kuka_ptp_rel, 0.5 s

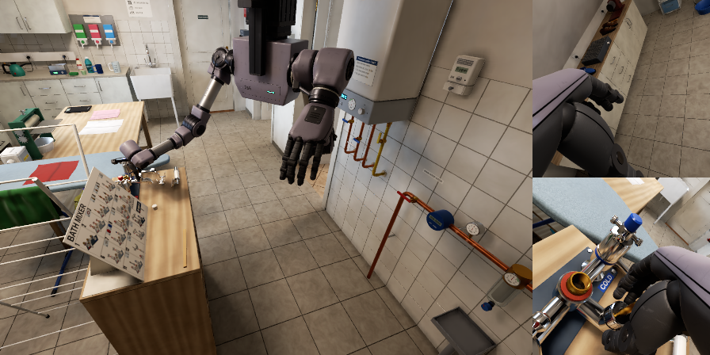R joints 27 13 55 -21 -100 115, 466 -497 91, -1 0 -100, -55 -83 0, 38, tips 15 20 124, 23 74 125, 5 73 125, -11 40 66, -27 38 60. L joints 57 26 95 27 -115 3, 593 425 530, 0 0 -100, -100 0 0, 96, tips 15 12 123, 26 -105 124, 5 -106 125, -16 -106 122, -40 -102 103. Torso joints 765. Base. Camera 1061 607 831, -72 -41 -57, -51 86 3

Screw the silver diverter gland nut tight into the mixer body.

R: PTP_REL {A1 -11.09, A2 1.56, A3 15.61, A4 -0.32, A5 12.18, A6 -23.59}
R: GRIP(38.5)
L: PTP_REL {A1 0.07, A2 -0.04, A3 -0.09, A4 -0.06, A5 0.04, A6 -0.05}
